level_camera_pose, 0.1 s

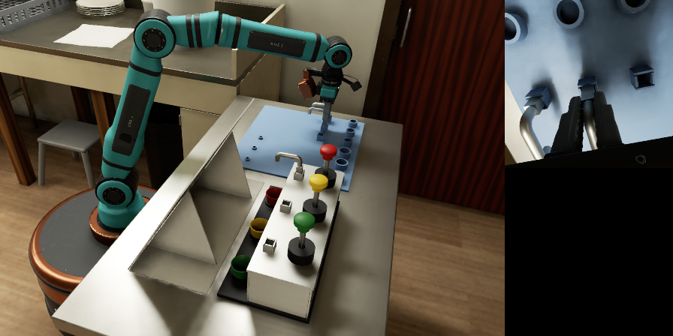R 276 682 1270, 0 100 0, -32 0 -95, 13. Base. Camera 748, 2 58 81, 100 -3 0
R569670568500600500468500405013 B500500500

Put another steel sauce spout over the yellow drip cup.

R568661566500600500462500408000
